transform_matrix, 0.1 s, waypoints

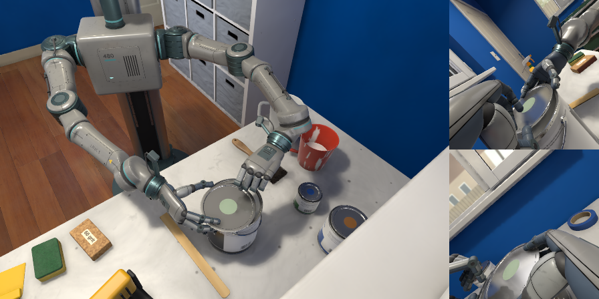R 740 223 161, 1 98 -22, 100 -2 -4, 93, tips 15 -12 122, 23 99 120, 3 106 123, -12 105 120, -28 102 98. L 716 312 168, 28 -33 -90, -56 71 -43, 11, tips 17 -26 105, 18 -68 105, 6 -37 87, -8 -31 78, -19 -32 71. Camera 1125 161 815, -64 15 -75, 20 98 2
right matrix: 0.046 0.999 0.013 0.740 0.219 -0.023 0.976 0.223 0.975 -0.042 -0.219 0.161; gripper: 0.093; thumb: 0.015 -0.012 0.122; index: 0.023 0.099 0.120; middle: 0.003 0.106 0.123; ring: -0.012 0.105 0.120; little: -0.028 0.102 0.098
left matrix: -0.784 -0.555 0.279 0.716 -0.621 0.710 -0.331 0.312 -0.014 -0.432 -0.902 0.168; gripper: 0.011; thumb: 0.017 -0.026 0.105; index: 0.018 -0.068 0.105; middle: 0.006 -0.037 0.087; ring: -0.008 -0.031 0.078; little: -0.019 -0.032 0.071

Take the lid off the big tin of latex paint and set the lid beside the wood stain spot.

right matrix: 0.053 0.999 -0.013 0.737 0.222 0.001 0.975 0.223 0.974 -0.054 -0.222 0.158; gripper: 0.082; thumb: 0.014 -0.008 0.122; index: 0.014 0.090 0.121; middle: 0.008 0.087 0.125; ring: -0.013 0.105 0.119
left matrix: -0.783 -0.526 0.334 0.714 -0.622 0.671 -0.402 0.311 -0.013 -0.522 -0.853 0.174; gripper: 0.012; thumb: 0.018 -0.025 0.105; index: 0.017 -0.068 0.106; ring: -0.009 -0.031 0.078; little: -0.018 -0.032 0.071
